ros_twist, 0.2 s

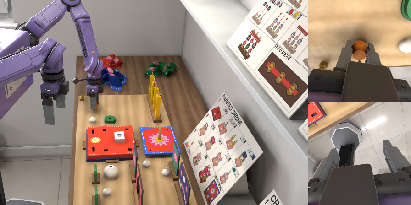R 390 -277 341, 0 0 -100, 0 -100 0, 94. L 368 292 42, 0 -1 -100, 1 -100 1, 31. Base. Camera 798 -1315 1012, -7 87 -50, 99 12 6

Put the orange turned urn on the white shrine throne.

right_twist: {linear: {x: 0.000, y: 0.000, z: 0.000}, angular: {x: 0.00, y: 0.00, z: 0.00}}
right_gripper: {position: 0.094}
left_twist: {linear: {x: 0.079, y: -0.110, z: 0.078}, angular: {x: 0.00, y: 0.00, z: 0.00}}
left_gripper: {position: 0.022}
cmd_vel: {linear: {x: 0.000, y: 0.000}, angular: {z: 0.00}}
